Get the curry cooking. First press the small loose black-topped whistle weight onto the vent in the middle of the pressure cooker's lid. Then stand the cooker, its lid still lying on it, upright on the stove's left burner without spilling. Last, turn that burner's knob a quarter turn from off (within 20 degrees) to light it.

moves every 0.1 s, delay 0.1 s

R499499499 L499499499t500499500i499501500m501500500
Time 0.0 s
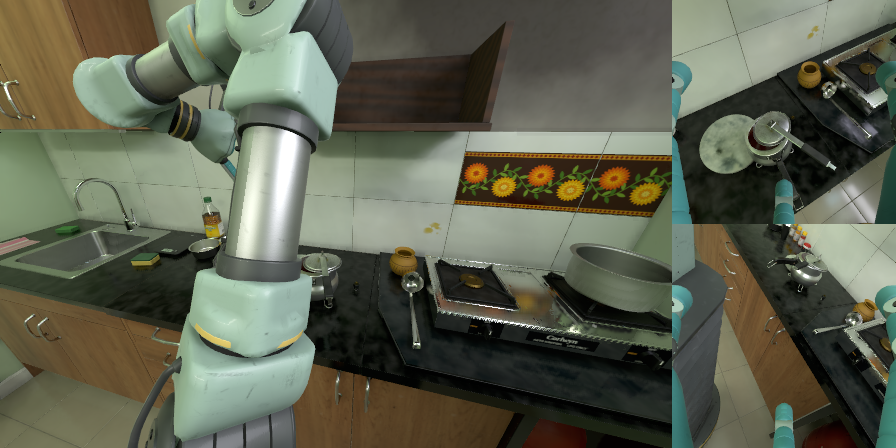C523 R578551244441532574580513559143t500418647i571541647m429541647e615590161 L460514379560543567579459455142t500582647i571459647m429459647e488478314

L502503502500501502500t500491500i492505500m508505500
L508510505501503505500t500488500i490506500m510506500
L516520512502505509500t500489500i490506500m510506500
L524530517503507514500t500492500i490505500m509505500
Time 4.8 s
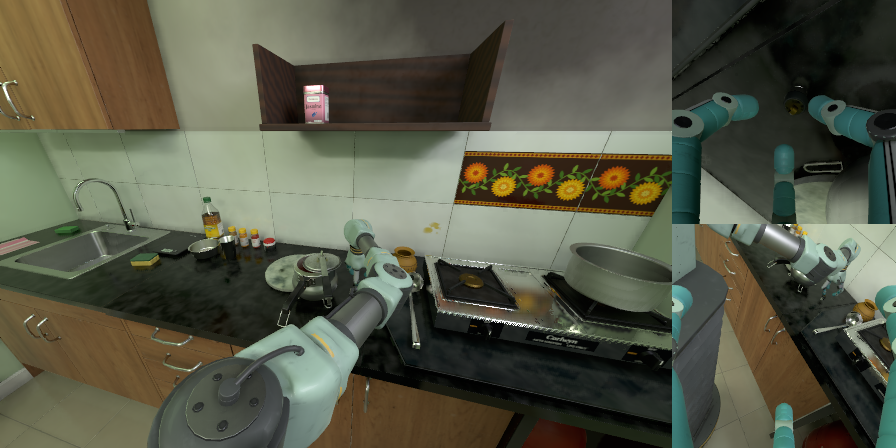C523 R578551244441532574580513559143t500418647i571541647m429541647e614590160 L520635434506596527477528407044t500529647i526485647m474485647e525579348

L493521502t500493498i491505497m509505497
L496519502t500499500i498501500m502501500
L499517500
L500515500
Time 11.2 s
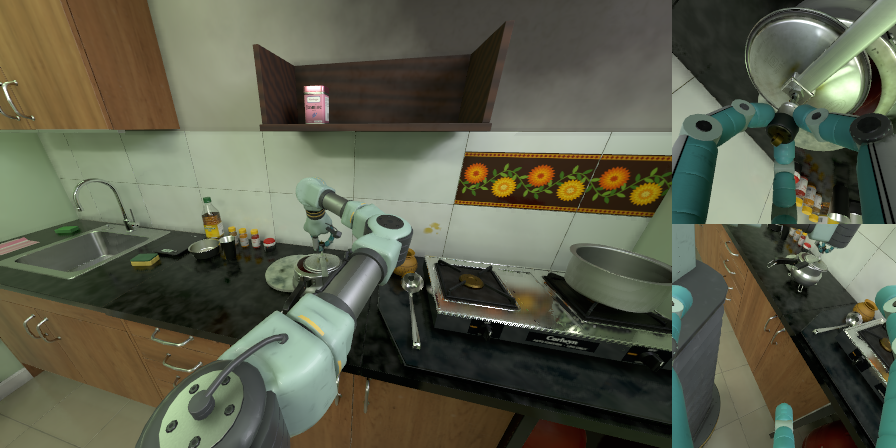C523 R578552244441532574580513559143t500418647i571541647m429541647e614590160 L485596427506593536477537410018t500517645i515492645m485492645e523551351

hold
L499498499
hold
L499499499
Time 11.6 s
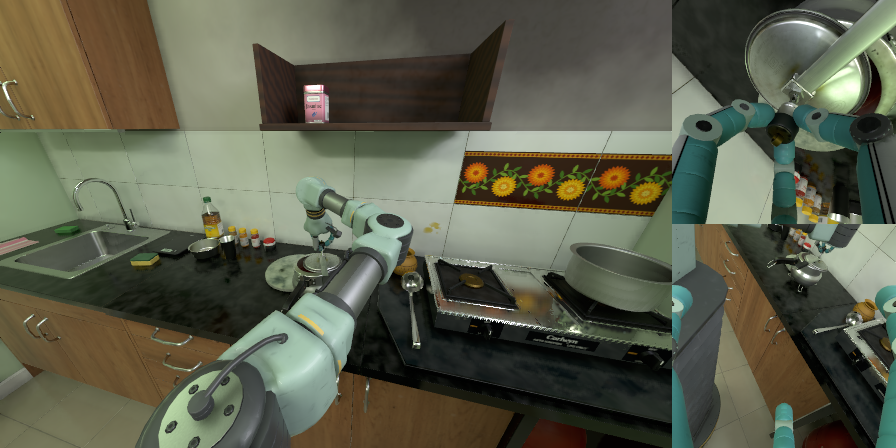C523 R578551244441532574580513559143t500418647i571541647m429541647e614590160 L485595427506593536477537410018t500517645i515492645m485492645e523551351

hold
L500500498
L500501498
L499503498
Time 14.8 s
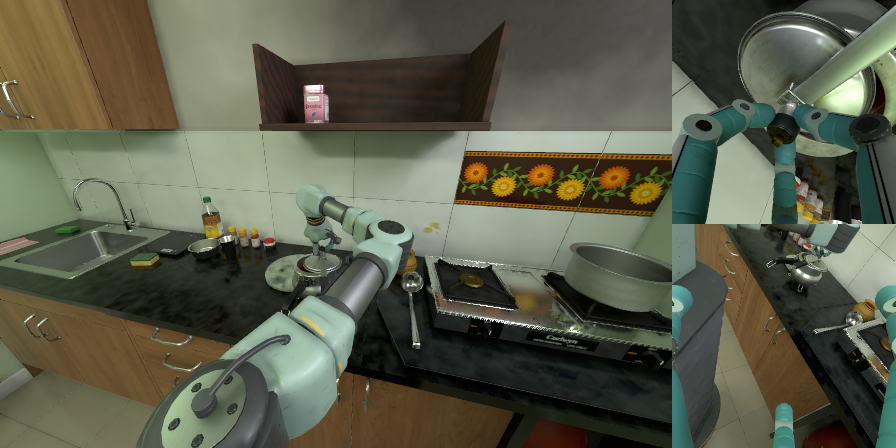C523 R578551244440532574580513559143t500418647i571541647m429541647e614590160 L485600427507593537477537410018t500517645i515492645m485493645e524554351

Lt500482490i474513483m526512483
hold
L499500499
L499502499
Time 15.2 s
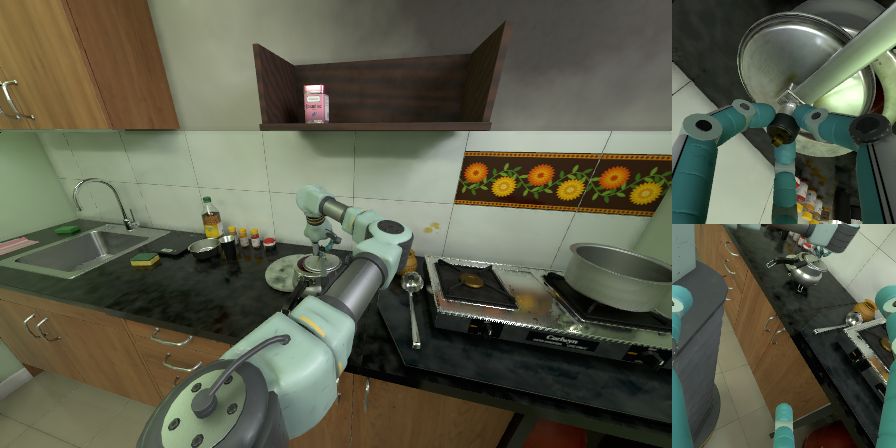C523 R578551244441532574580513559143t500418647i571541647m429541647e614590160 L485600427507593537477537410018t500517645i515492645m485492645e524554351

L499505499i474512483
L499507499t500479488i470514479m529514480
L499509499499500500500t500476486i467516475m532516476
L499509500t500474484i465518471m535518472
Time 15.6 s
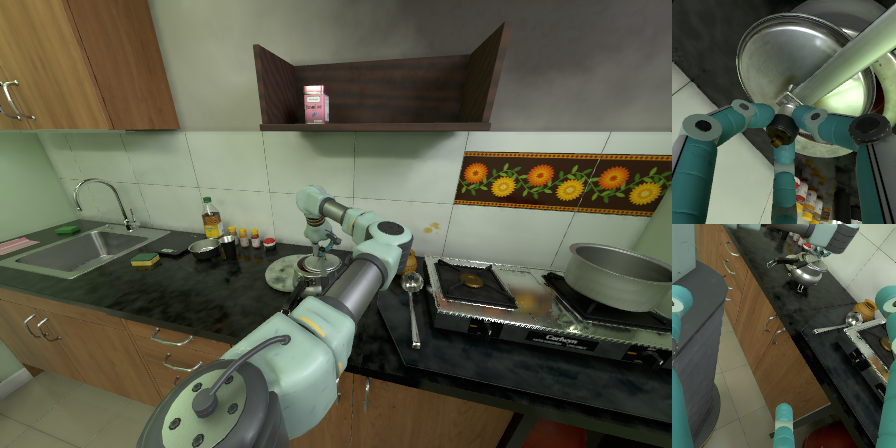C523 R578551244441532574580513559143t500418647i571541647m429541647e614590161 L485601428507593537477538410017t500516645i515492645m485492645e524555352

L499509500i465519471m535518471
hold
Lt501476485
L499505500
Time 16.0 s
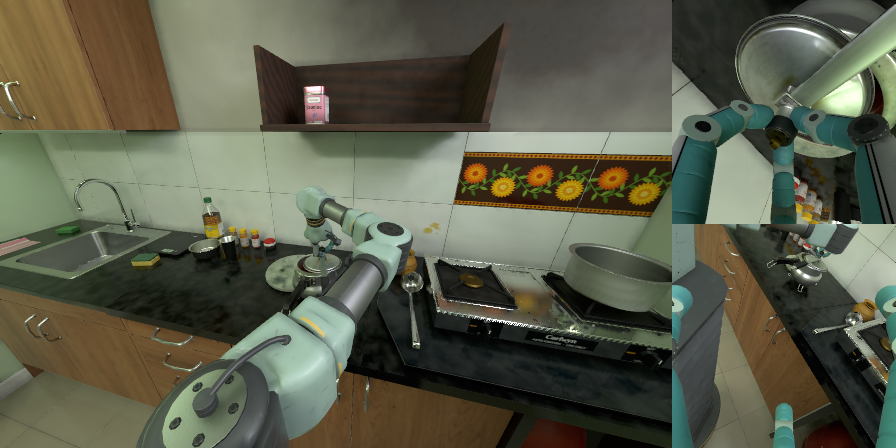C523 R578552244441532574580513559143t500418647i571541647m429541647e614590161 L485601428507593537477538410017t500514644i515491645m485491645e524555352

L499501500t500475483i466520472m534520472
L499497500
L499493500
L499491500e500492499
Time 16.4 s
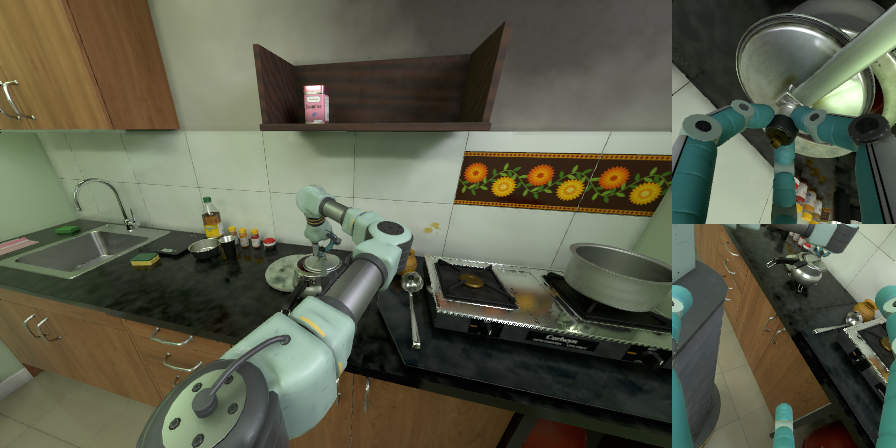C523 R578551244441532574580513559143t500418647i571541647m429541647e614590161 L485601427507593537477537410017t500515645i515492645m485492645e524555351

L499490499t500478487i471516479m529515479
L499491498t500482490i475513484m525513484
Lt500479487i472515480m528515480
L500494498t500475484i468517476m531517476
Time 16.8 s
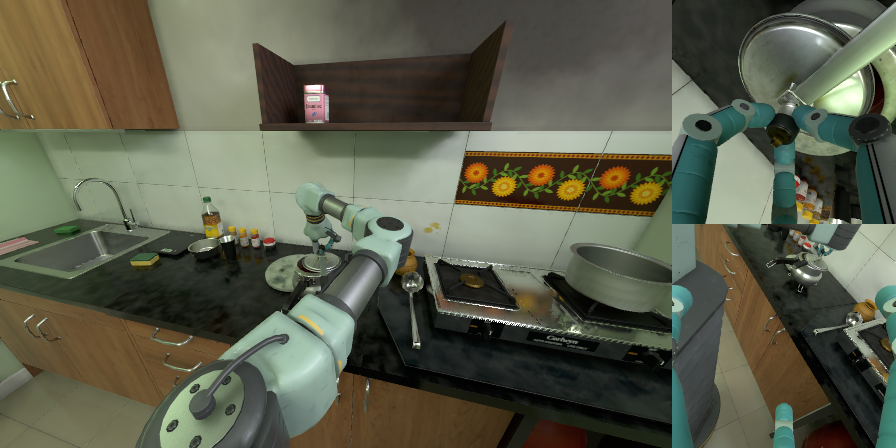C523 R578551244441532574580513559143t500418647i571541647m429541647e614590160 L485599427507593536477537410018t500516645i515492645m485492645e523552351

Lt500472481i465518472m533518472
Lm533518473
hold
hold
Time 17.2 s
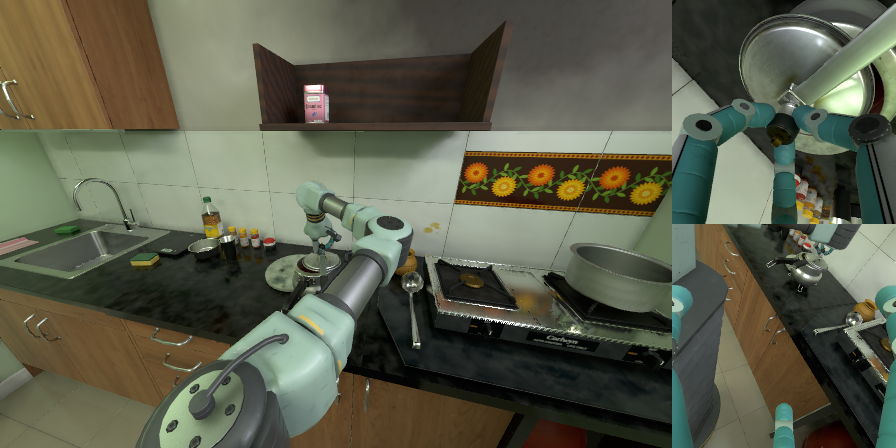C523 R578551244441532574580513559143t500418647i571541647m429541647e614590160 L485598427507593536477537410017t500516645i515492645m486492644e523552351

L499499498
L499502498
L499504498
L499504498
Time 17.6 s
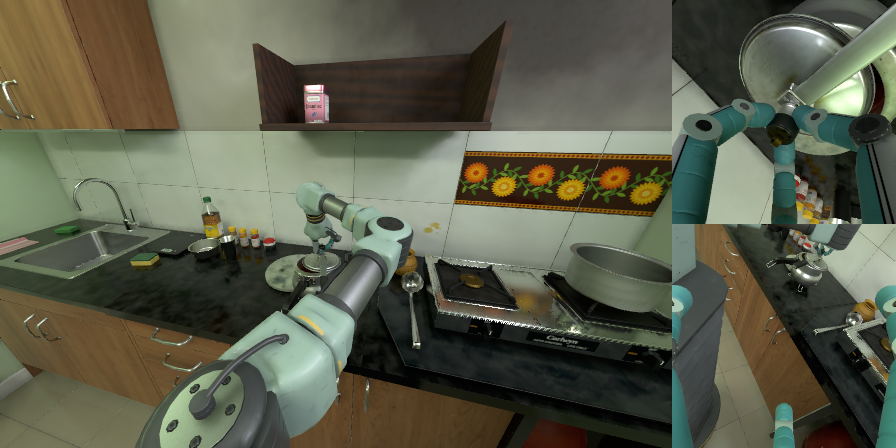C523 R578551244441532574580513559143t500418647i571541647m429541647e614590160 L485599427507593536477537410017t500516645i515492645m486492644e523552351

hold
hold
hold
hold
